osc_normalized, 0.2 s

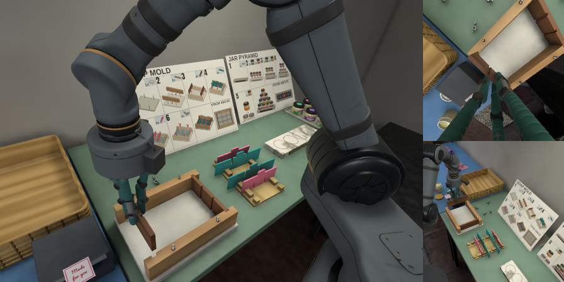R 473 104 127, 0 0 -100, -16 -99 0, 16. Base. Camera 163 255 539, 52 -64 -57, -74 -67 8

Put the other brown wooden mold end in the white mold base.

[-0.001, 0.007, -0.058, 0.000, 0.000, 0.000, 1.00, 0.000, 0.000, 0.000]
